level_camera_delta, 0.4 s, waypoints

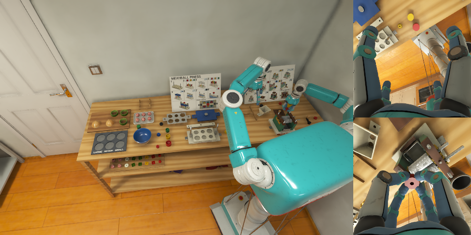R 767 1035 945, -2 100 1, 15 1 -99, 17, tips 0 -15 122, 15 0 123, 0 16 123, -16 0 123. L 415 793 839, 0 100 1, 94 0 33, 126, tips 0 73 123, 73 0 123, 0 -73 123, -73 0 123. Base. Camera 1211, -3 76 65, 100 4 0

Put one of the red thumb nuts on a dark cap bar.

R467514508501460500485t500516491i477500485m500476485r523500486 L500500500 B500500500
